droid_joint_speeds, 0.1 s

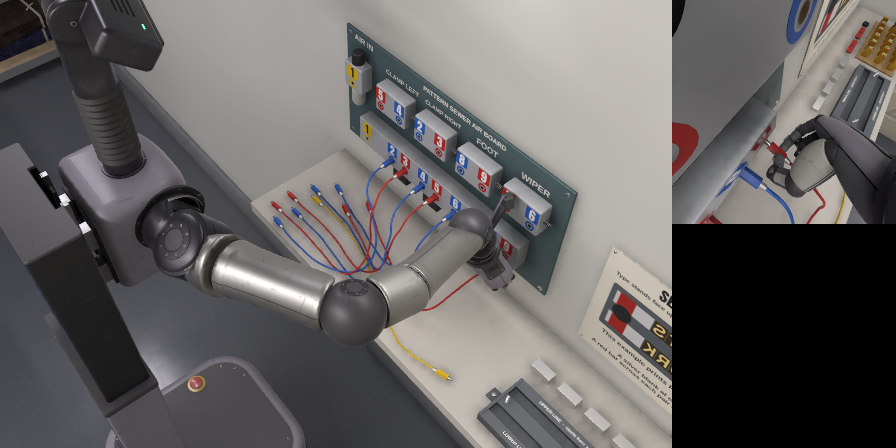R joints 123 72 40 94 86 53 -57, 536 -359 139, 40 53 -75, 7 -83 -55, 1, tips 16 29 90, 15 47 91, 5 38 52, -8 36 46. Torso joints 776. Base. Camera -155 -865 1269, 36 52 -77, 80 -60 -4

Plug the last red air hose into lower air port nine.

[0.05, -0.33, -0.15, 0.14, -0.64, 0.30, 0.58, 1.00, 0.000, 0.000, 0.000, 0.000, 0.000, 0.000, 0.000, 0.000, 0.000, 0.000, 0.000, 0.000, 0.000, 0.000, 0.000, 0.00]
